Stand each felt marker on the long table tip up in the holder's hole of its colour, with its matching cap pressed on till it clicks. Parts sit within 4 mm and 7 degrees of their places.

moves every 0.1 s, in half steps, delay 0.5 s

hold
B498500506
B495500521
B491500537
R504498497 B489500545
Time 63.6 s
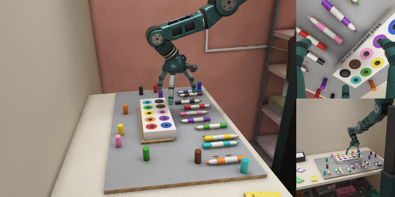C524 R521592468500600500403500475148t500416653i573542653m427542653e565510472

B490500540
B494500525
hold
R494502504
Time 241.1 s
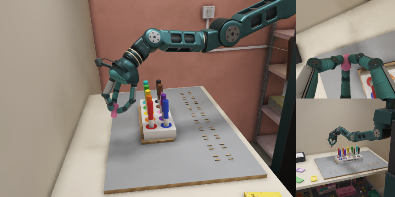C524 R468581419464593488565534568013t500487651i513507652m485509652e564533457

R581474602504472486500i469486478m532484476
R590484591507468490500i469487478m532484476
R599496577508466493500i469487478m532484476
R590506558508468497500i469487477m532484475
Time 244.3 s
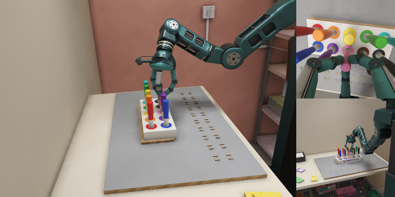C524 R508586459492599490532512594013t500487650i512507651m485509651e577561481

hold
hold
R502504501t500514493i481489488m521488488
R502508501t500503499i495497498m505497498
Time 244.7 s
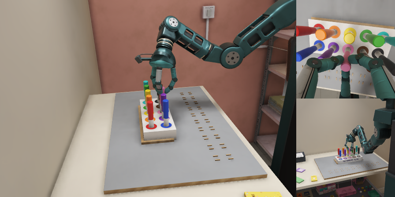C524 R508584459492599490531512594013t500487650i512507651m485509651e576560481

R500510500t500499500i501500500m499500500
R498508499t500499500
Rt500499499i501501499m499501499
R501498498t500498499i501501499m499501499
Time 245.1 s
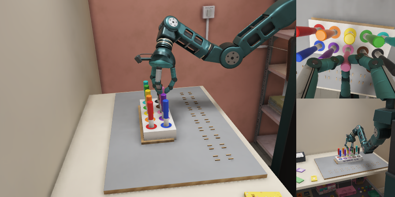C524 R507585459492599490531512594013t500487650i513507651m484509652e577560481

R502486501t500496499i503502499m497502499
R504472502501500503500i503502500m497502500
R518450504498500514500t500497501i503502501m498501501
R537432506495500531500t500496502i503502502
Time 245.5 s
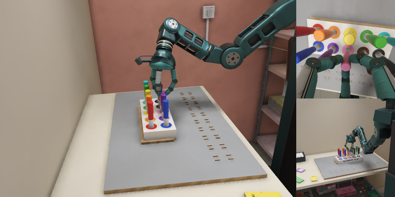C524 R507586459492599490531512594018t500485651i515508651m482510652e577560481

R557420511494500541500t500496502
R567412512491500547500i502501501
R564424510492500545500t500498501i502501500
R552446507493498539500
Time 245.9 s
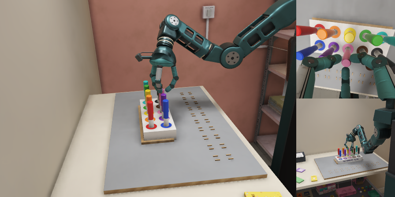C524 R509580459487599490531514594025t500481650i518510651m480512652e578561481

R530470503496498522500t500499500
R511490501498500508500t500499500
R501500498
hold
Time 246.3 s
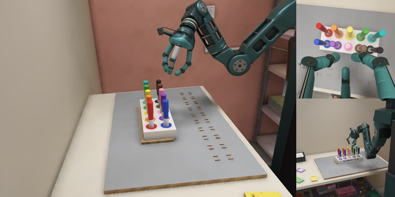C524 R521562461455588485524528593030t500477652i520512652m479512652e588571484

hold
hold
hold
hold
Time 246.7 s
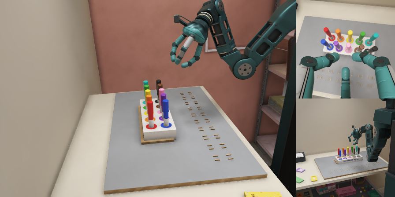C524 R525558461445582483520532592031t500476652i521512652m479512652e592574485

hold
hold
hold
hold
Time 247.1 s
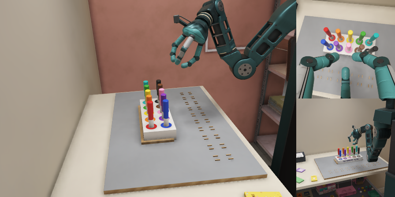C524 R525558461446582483520532592031t500476652i521512652m479512652e592573485

hold
hold
hold
hold
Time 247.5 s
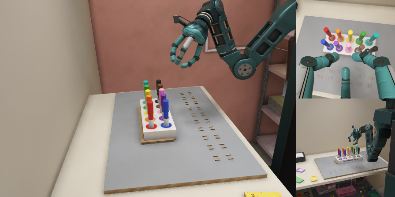C524 R525558461446582483520532592031t500476652i521512652m479512652e592573485

done
